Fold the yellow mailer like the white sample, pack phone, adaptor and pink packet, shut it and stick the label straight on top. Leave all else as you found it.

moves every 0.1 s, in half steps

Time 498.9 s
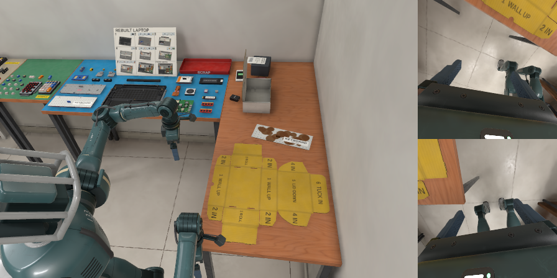C544 R471746361500600499507499400110e461702288 L448728472500600500507500400110e378695488

hold
R500494500 L500494500
R500482500e500482500 L500482500e500482500
R500464500e500464500 L500464500e500464500
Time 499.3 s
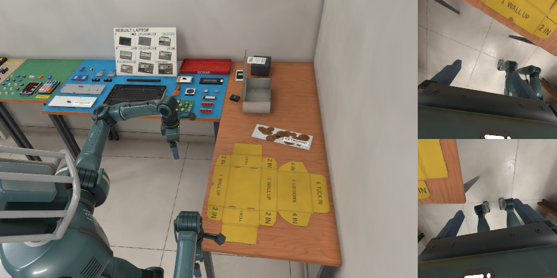C544 R471743361500600499507499400110e461701288 L448725472500600500507500400110e379693488

R500452500e500454500 L500452500e500454500
R500448500e500452500 L500448500e502452500
R500450500e500452500 L500450500e502452500
R500456500e500454500 L500456500e500454500
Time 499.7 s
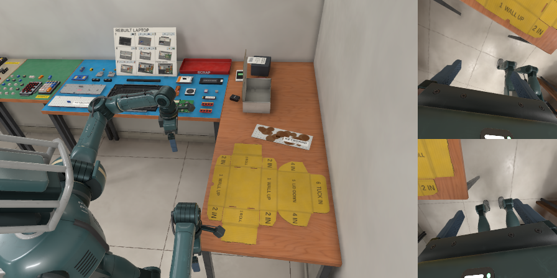C544 R471732361500600499507499400110e461690288 L448714472500600500507500400110e379683488

R500466500e500460500 L500466500e498460500
R500482500e500476500 L500482500e496476501
hold
hold
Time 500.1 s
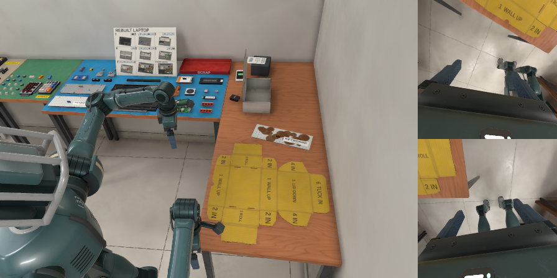C544 R471729361500600499507499400110e461685288 L448711472500600500507500400110e378677488

hold
hold
hold
B500501500
B501503499
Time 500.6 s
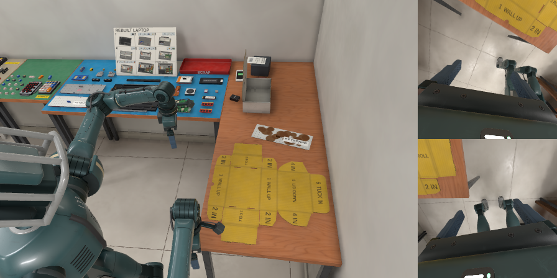C544 R471729361500600499507499400110e461685288 L448711472500600500507500400110e378677488

B502507498
B503510497
B504513497
B505516496
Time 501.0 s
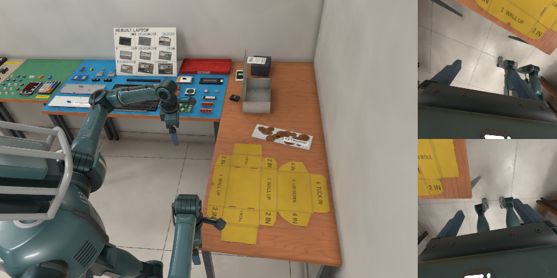C544 R472729365500600499506499400110e461685291 L450711476500600500506500400110e380677492

B506519495
B506521494
B507524493
B508526492
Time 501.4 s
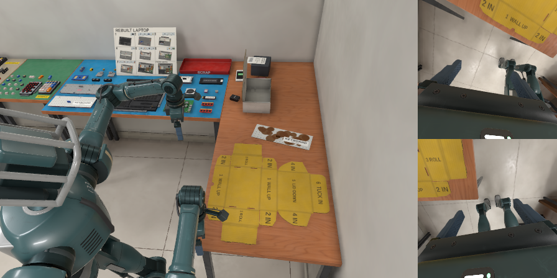C544 R475729372500600499504499400110e462685299 L455711484500600500504500400110e385677501

B509529492
B510531492
B510533491
B511534490
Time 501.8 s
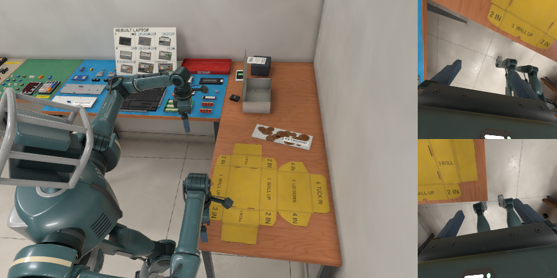C544 R479729383500600499501499400110e464685310 L462711496500600500502500400110e392677514

B511535490
B511537490
B511538489
B512539489
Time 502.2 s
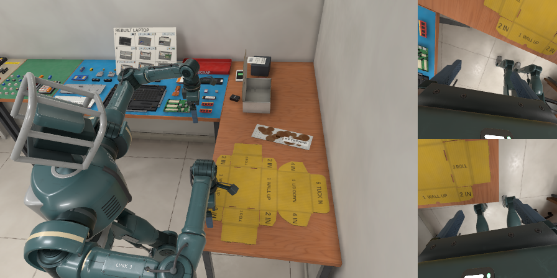C544 R484729396500600499498499400110e467685323 L470711509500600500499500400110e401677529

B513539489
B513540489
B512540489
B512540489
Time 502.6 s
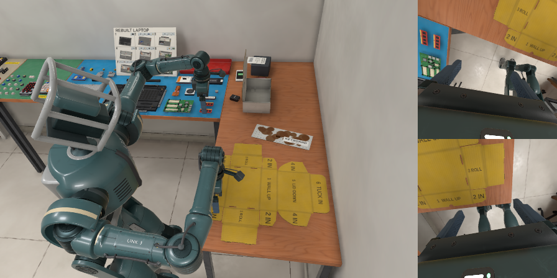C544 R489729410500600499495499400110e470685337 L480711523500600500495500400110e411677545

B512539489
B512538489
B512538489
B511537490
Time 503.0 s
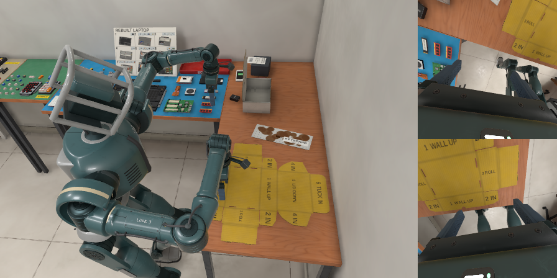C544 R495729423500600499491499400110e474685351 L489711536500600500492500400110e422677561

B511535491
B510533491
B510531491
B509530491
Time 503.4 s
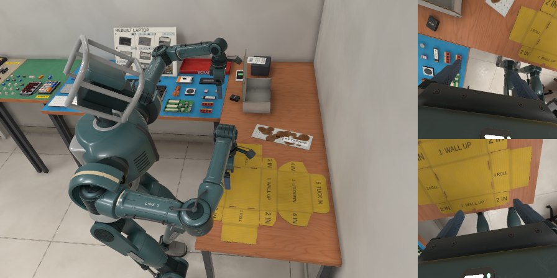C544 R501729433500600499489499401110e477685363 L498711547500600500489500401110e431677574

B508527492
B507525493
B507522494
B506520495
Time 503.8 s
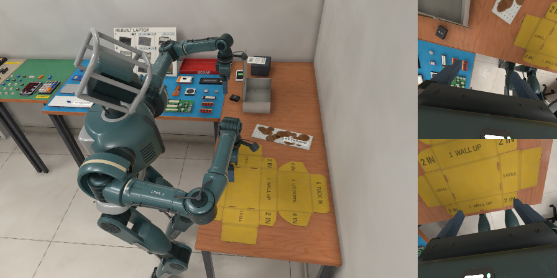C544 R505729441500600499487499401110e480685371 L504711555500600500487500401110e438677584

B505517495
B504514496
B504511497
B503508498
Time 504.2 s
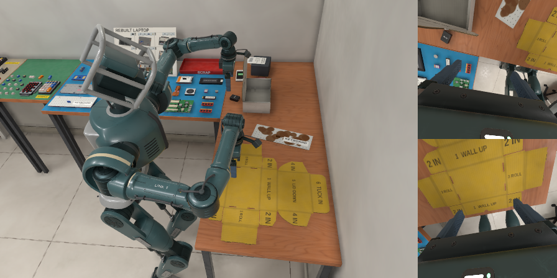C544 R507729446500600499486499401110e482685376 L508711559500600500486500401110e443677589

B501505499
hold
hold
hold
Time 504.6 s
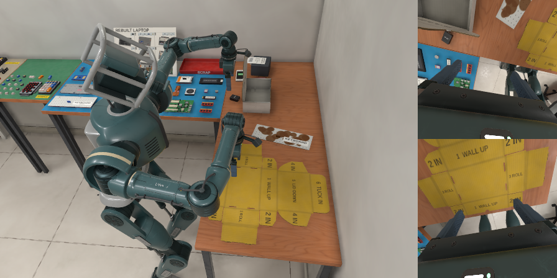C544 R507729446500600499485499401110e482685378 L508711560500600500486500401110e443677590

hold
hold
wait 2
R497502506504500503500
R492504513507502505500
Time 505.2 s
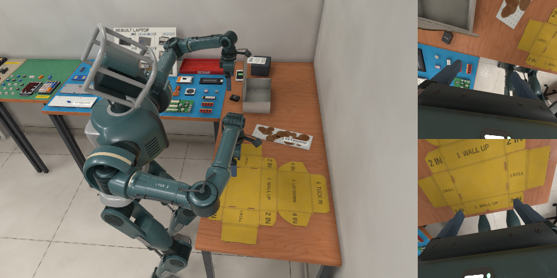C544 R507729447499600501485501401110e482685378 L508711560500600500486500401110e443677590

R487504520513504510500e499502496
R480504527516506512500e499500496
R477504535522508517500e499502496
R472502542527510522500e499506496
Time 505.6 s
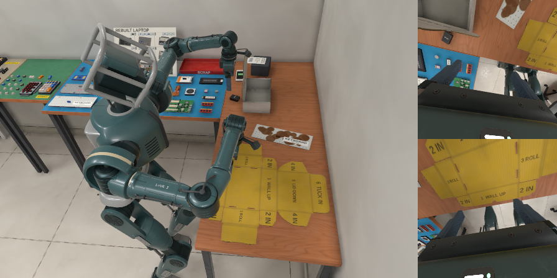C544 R502730454489598515480512403110e482686377 L508711560500600500486500401110e443677590

R468496550531512525500e497506492
R467490558534516527500e495510489
R468482564540522532500e495512489
R470472566543526539500e495512489
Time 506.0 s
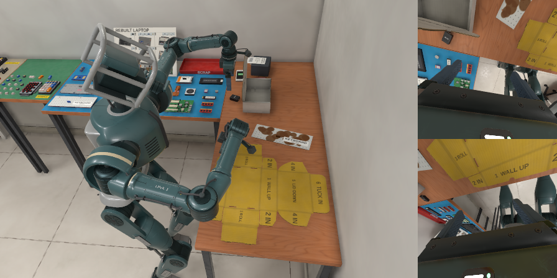C544 R495727466472586543462531413110e481687375 L508711560500600500486500401110e443677590

R478462568542530543500e494516487
R488448567544536545500e495518491
R503438565545542549500e494516487
R522430560547546555500e492516485
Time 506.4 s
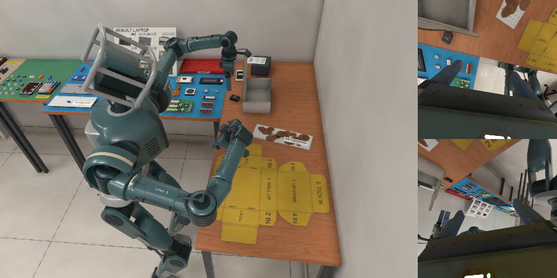C544 R494716481464555576429536440110e480691373 L508711560500600500486500401110e443677590

R543426551546552559500e494520489
R565428538543558563500e494518489
R586436523541560569500e492518487
R608450506538564572500e492522489
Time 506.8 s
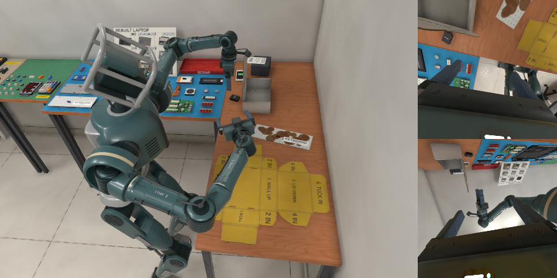C544 R509701488487514598401505486110e479694371 L508711560500600500486500401110e443677590

R625470486533568576500e490522486
R634494467529570579500e490516484
R639522447527570581500e490520486
R633554430522570584500e488518484
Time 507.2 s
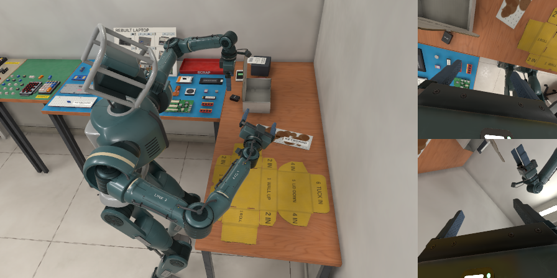C544 R538702480535499594420447530110e477698368 L508711560500600500486500401110e443677590

R622582415518570585500
R600600407514566585500
R579608402512564585500
R555606401512560583500e494502489
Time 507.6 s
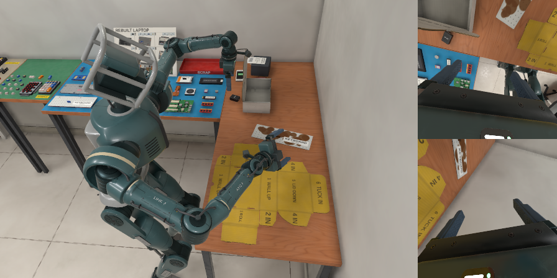C544 R558723460568525568487412546110e475701365 L508711560500600500486500401110e443677590

R534594406513554577500e492506489
R517584413513548575500e495500491
R501572425514544571500e497498493
R487562435515540567500
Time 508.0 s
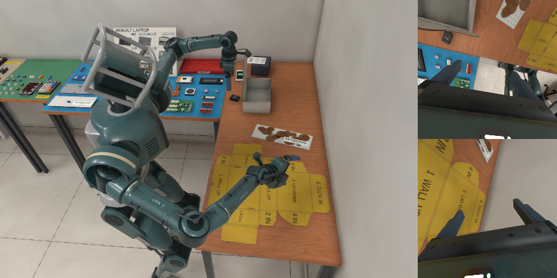C544 R561740442566557548549418530110e473701363 L508711560500600500486500401110e443677590

R476554446513536563500
R466546455513532561500
R459538466514528557500
R456530471512524554500e501492496
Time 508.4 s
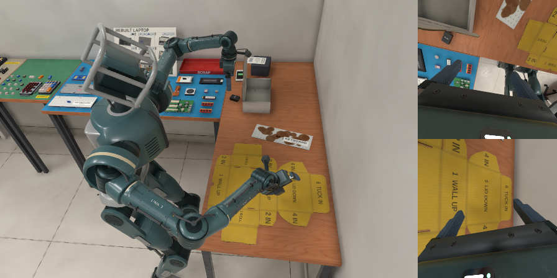C544 R553750433547578542584446507110e472700361 L508711560500600500486500401110e443677590

R453524477511520550500e499488494
R455518479510518546500e497492493
R456516482508514542500e495498493
R460512482509512538500e499498496
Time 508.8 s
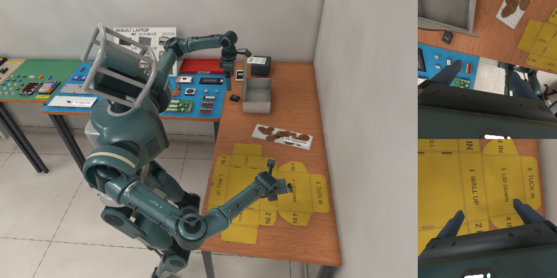C544 R544754428524587544597477492110e472699360 L508711560500600500486500401110e443677590

R464508483507512533500e497498493
R469506487504510527500e497498495
R475504490503506521500e497498495
R483502493502504514500
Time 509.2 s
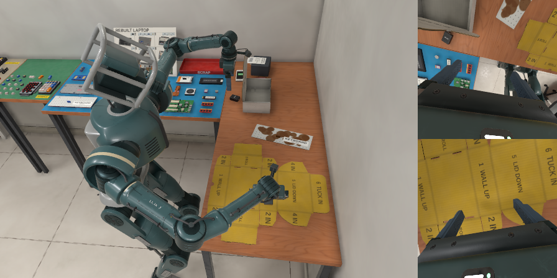C544 R538755426511588546599496486110e471698359 L508711560500600500486500401110e443677590

R490502497501502508500
hold
hold
R500506500500500500460 L497514463502516498480
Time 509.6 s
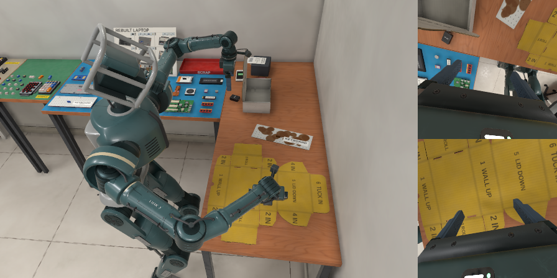C544 R537755426509588546599498485110e471698358 L508711559500600500485500401110e443677590

R500510500500500500460 L497530425503530494500
R500512498500500500460 L495536408505536495500e525482492
R500512500500500500460 L495536410505538495500e534486489
R500512500500500500466 L495536408503538494500
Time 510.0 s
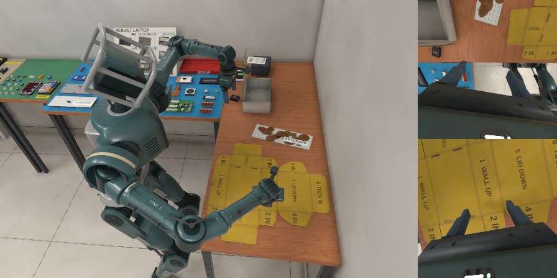C544 R537758426509588546599498485076e471700359 L507719540505600503459505409090e449674588

R500512500 L495536408503538494500
R500510500 L495534408503538492500
R500512500 L495534410503536492500
R500512500 L495534410503536494500e561462458
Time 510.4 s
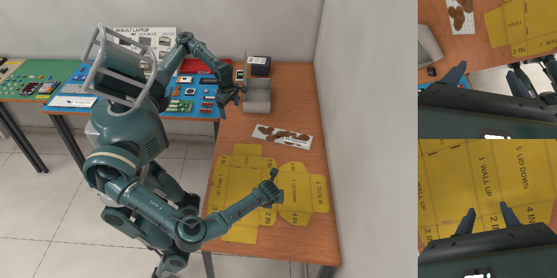C544 R537760425509588546599498485055e471701359 L507726521511599504436510423090e460668583

R500512500 L495536410503538494500e566462447
R500512500 L495534410503538494500
R500512500 L495536410503536494500
R500510500 L497534411503536494500
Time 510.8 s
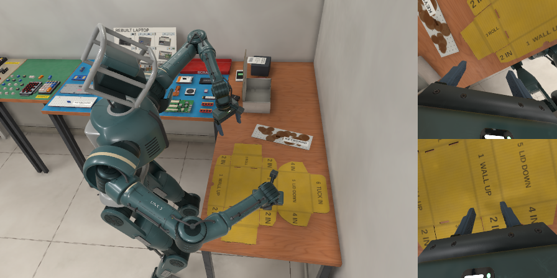C544 R537763425509588546599498485055e471702360 L506734501516599504419516444090e475661570

R500510500 L497534411503536492500e566484421
R500510500 L497534411503538492500e563490414
R500510500 L495534410503538494500e557496411
R500510500 L497532411503536494500
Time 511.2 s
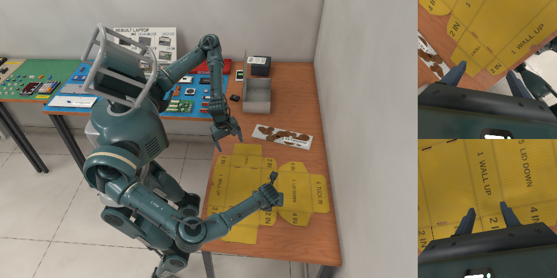C544 R537765426509588546599498485055e471703360 L505741481522598502407521469090e488659552

R500510500 L497534411503536492500
R500508500 L497534409503536492500
R500506500 L495534408505536495500
R500506500 L495534410505536495500e526516405
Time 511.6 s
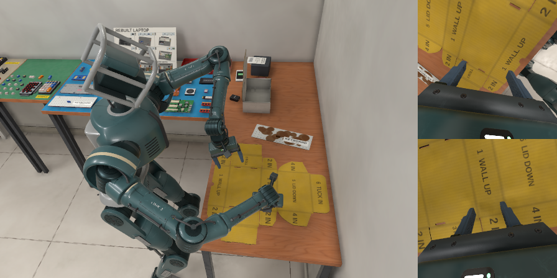C544 R537766425509588546599498485055e471704360 L505748462526597499404526496090e498662531

R500506500 L496540415503536494500e519520412
R498506500 L496562431501528496500e515536423
R498506500 L498582455501518496500e513554439
R500506500502500500500 L499586480
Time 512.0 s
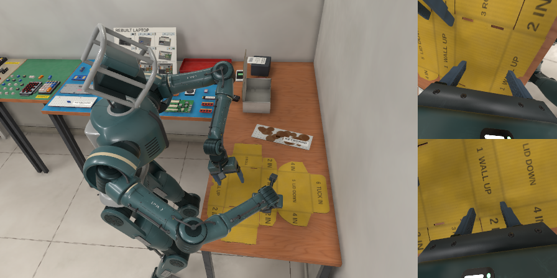C544 R537768425509588546599498485055e471705361 L504763449529596496405529514090e501669514

R500504500 L499574494
R500502500 L500542500
L500514502500502500500
hold
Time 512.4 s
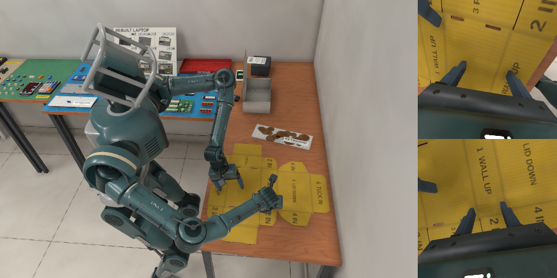C544 R537768425509588547599498485055e470705361 L504770448529596496405529515090e502676512

hold
L477506507
L454506510
L439508513
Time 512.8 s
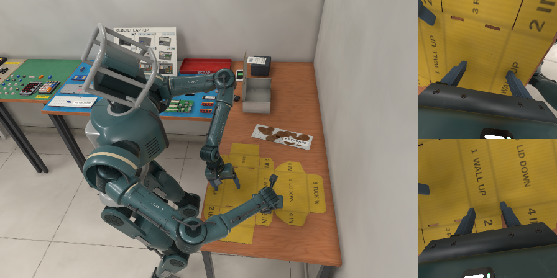C544 R537768425509588547599498485055e470705361 L499769449529596495406529515089e502676511

L439506513
L456494510e499492492
L473480506
L467478507499498496500
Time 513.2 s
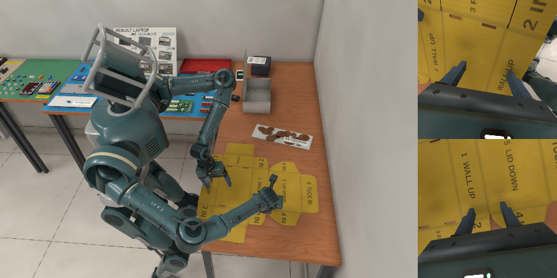C544 R537768425509588547599498485055e470705361 L490767450529596495406530515090e502675510

L443488514499500494500
L431498516499500494500
L435500513499500494500
L458500508
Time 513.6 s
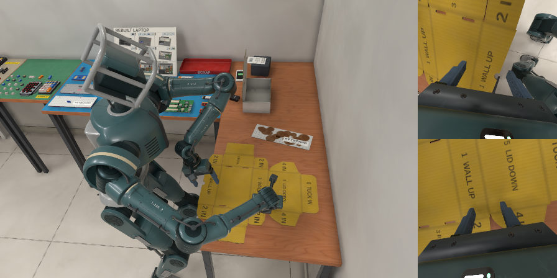C544 R537768425509588547599498485055e470705361 L477766453534594494407534514090e502677505

hold
hold
hold
R502512498500502500500 L508536499499502494500
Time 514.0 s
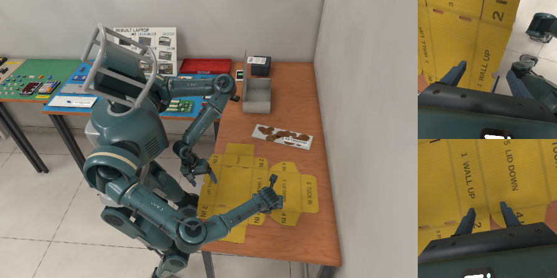C544 R537768425509588547599498485055e470705361 L476767453534594494407535514090e501677504

R502524498500504500500 L518564499498502488500e499538476
R502530500 L529548496498502488500e497530481
R500526500 L533506495498502486493e499500494
R498522500 L523468497497500481500
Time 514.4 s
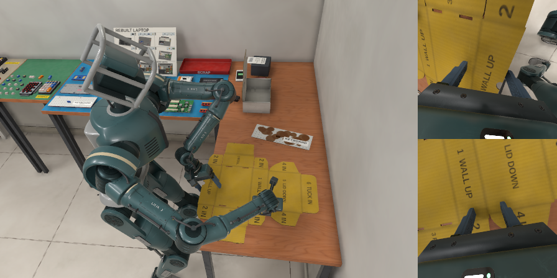C544 R537771425510588547599498483055e470707361 L482773453544589492412545515083e501682501

L510442497497500479484
R498522500 L506428499497500479500
L519422497497500481481
L529426494498500488500
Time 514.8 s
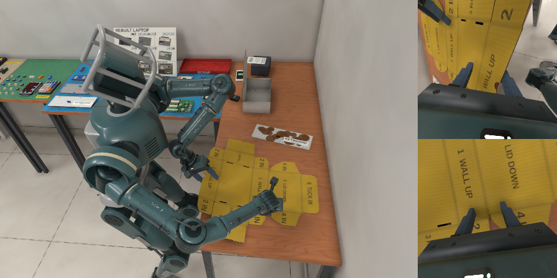C544 R537771425509588547598499483055e470708361 L483758452555583490418556514058e500674499

L537432493499498496480e495440532
L544440492501498504500e497442548
L548450493503500510480e494450554
L546460492505500521500e495460562
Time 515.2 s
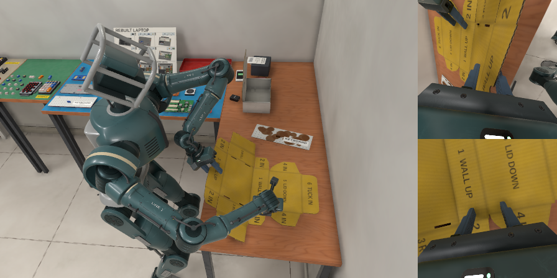C544 R538771425509587547598499483055e470707362 L491746451551585491416552515029e499663508

L544462492506500529484
L550460489503500533500
L561454485503500533495
L569458484504500531500
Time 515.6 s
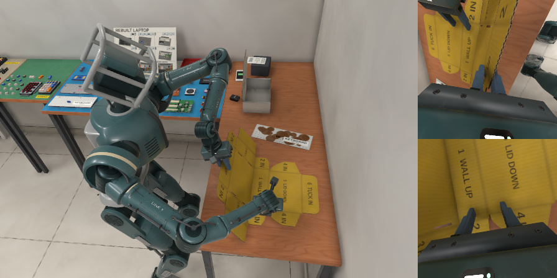C544 R538771425509588547598499483055e470707362 L502737449530595495406531516015e498658520

L571464484504500529500
L568474488504500525500
L560484489505500523500
L535492493
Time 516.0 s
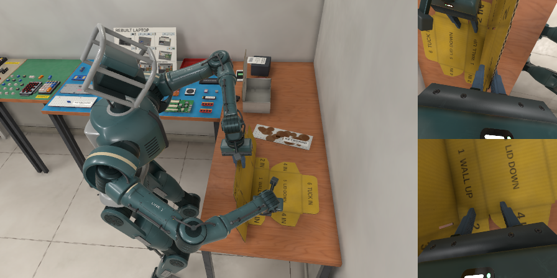C544 R538771425509588547598499483055e470707362 L515732447512599498402513517015e499661521

L513498496499500504500
hold
hold
L504502501500500500485
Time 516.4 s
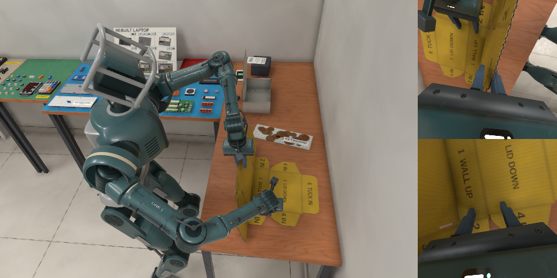C544 R538771425509588547598499483055e470707362 L515732447512599497402512517015e499662521

hold
hold
hold
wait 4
L504504499
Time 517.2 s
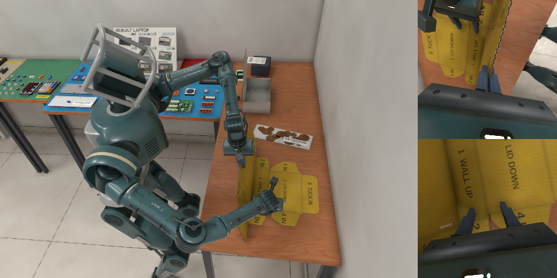C544 R538771425509587548598499483055e470707362 L516732447512599497402513518003e499662521

L504504499502498500500
L504504499
hold
hold
R461522506 L488504502503498510500
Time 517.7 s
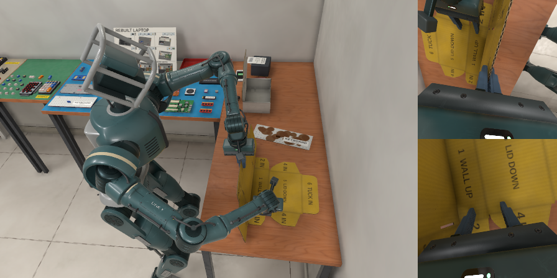C544 R537771425510588547598498483054e470707362 L516732447512599497402512517003e499662521

R430522512e472498459 L477504505505498519500
R434524511 L486510502504498517500
R467518503 L502518500503500508500
R496492485 L508520499
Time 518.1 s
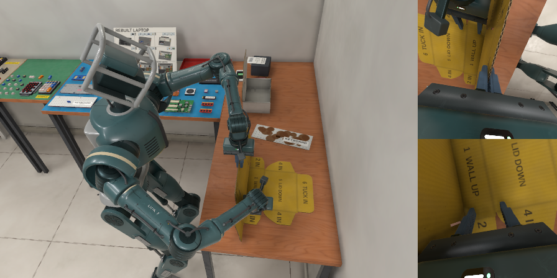C544 R528771426510588547598498483055e467706356 L513731447503600499401503517003e500663520

R513458468496498501515
R525428451496500499500
R519424442494500501500
R508432434490500503500
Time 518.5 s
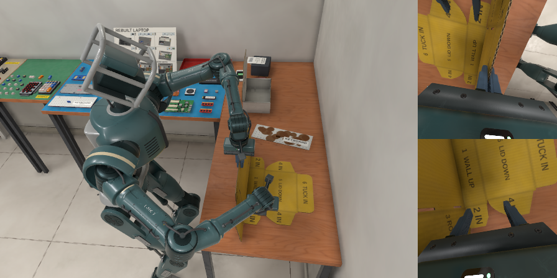C544 R532757416510590543598498483069e465700352 L514731447503600499401503517003e500664520

R500438429486500502500e486450472
R495440424484500502500
R493438426484500502510 L506522499501500504500
R487434435484500502500 L521522495504500517500
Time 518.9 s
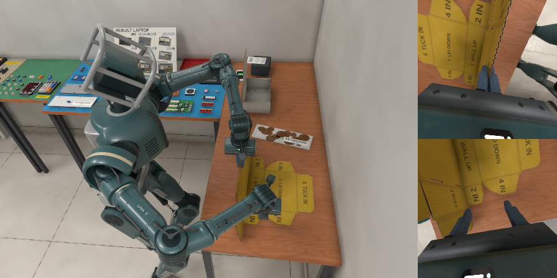C544 R530743400509594533598496483076e461690345 L514731447500600499401500517003e500664520

R479430446483500504500 L540522492508500529500e508530461
R472426458483500504500 L552526489509500538500
R466428467483500504500 L554532488509500538500
R478454483490500503500 L548536489507500533500
